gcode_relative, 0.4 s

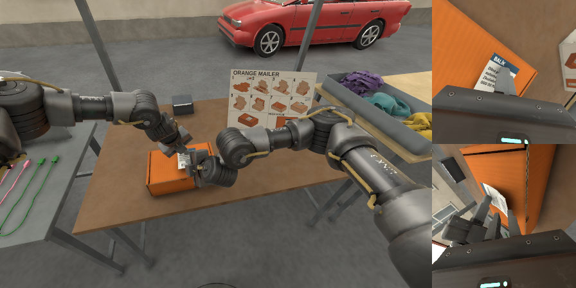R 535 49 118, 65 43 -62, -66 -9 -75, 16. L 626 69 96, 35 -25 -90, 43 -81 39, 0. Base. Camera 131 -8 614, 71 -7 -70, -9 -100 0

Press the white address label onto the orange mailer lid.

T1 G91 G1 X-30.7 Y-43.8 Z27.1 A-0.2 B0.0 C0.1 S16.2
T2 G91 G1 X-11.9 Y-1.4 Z15.9
